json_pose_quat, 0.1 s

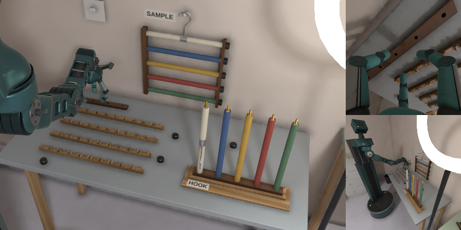R 296 578 768, 0 0 -100, -21 -98 0, 64, tips 0 -41 153, 35 20 152, -35 20 152. Base. Camera 220 -746 1759, 23 73 -64, 96 -29 2
{"arm": {"position": [0.296, 0.578, 0.768], "rotation": [0.001, -0.995, 0.104, 0.001], "gripper": 0.064, "thumb": [0.000, -0.041, 0.153], "index": [0.035, 0.020, 0.152], "middle": [-0.035, 0.020, 0.152]}, "base": [0.000, 0.000, 0.000]}

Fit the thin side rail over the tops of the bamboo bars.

{"arm": {"position": [0.296, 0.580, 0.747], "rotation": [0.004, -0.994, 0.107, -0.002], "gripper": 0.065, "thumb": [0.000, -0.040, 0.153]}}
